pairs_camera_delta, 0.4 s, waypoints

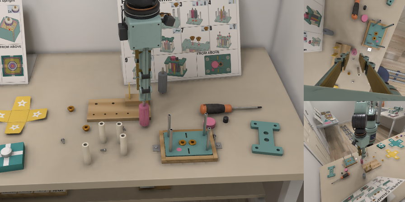R -24 -39 1183, 0 78 63, 18 62 -76, 42. Base. Camera 869, 0 -77 -63

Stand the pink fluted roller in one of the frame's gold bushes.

position x=+1 y=+52 z=+44 rotation rx=+0.1 ry=+0.0 rz=+0.0 | base forward=+0 left=+0 turn_left=+0.0
